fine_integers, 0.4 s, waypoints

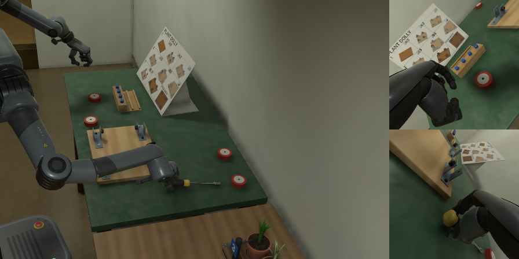R 546 -435 830, 34 -6 -94, 48 87 11, 34, tips 18 32 125, 26 70 126, 6 96 121, -14 43 56. L 495 373 946, 1 1 -100, -86 50 0, 8, tips 17 -29 107, 25 -64 109, 6 -44 75, -13 -40 67. Base. Camera -148 -1535 2022, 47 67 -58, 85 -52 9
54620,-43540,82997,7184,26980,379,3413,1801,3222,12465,2557,6995,12630,560,9573,12092,-1360,4328,5611,49504,37305,94553,-15597,27149,42,811,1685,-2900,10742,2545,-6351,10929,560,-4373,7490,-1310,-4017,6680,0,0,0

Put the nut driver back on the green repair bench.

54601,-43608,81939,7200,27028,377,1942,2435,6219,11251,2344,4203,11660,560,9578,12086,-1350,4332,5605,49520,37310,94542,-15598,27150,45,828,1678,-2908,10740,2570,-6354,10925,560,-4396,7480,-1314,-4016,6690,3,0,-3
